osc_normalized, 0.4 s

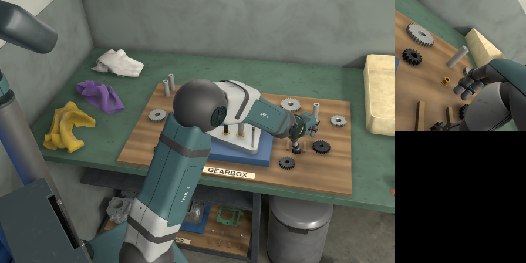R 658 147 40, 20 5 -98, 96 21 21, 50, tips 16 15 125, 24 80 126, 7 80 125. Base. Camera -69 -478 930, 37 64 -67, 83 -55 -7

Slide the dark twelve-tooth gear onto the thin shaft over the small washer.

[-0.057, -0.133, -0.004, 0.002, 0.002, -0.047, -0.12, -0.002, -0.012, -0.005, 0.000, 0.000, 0.000, 0.000, 0.000, 0.000, 0.000, 0.000, 0.000]
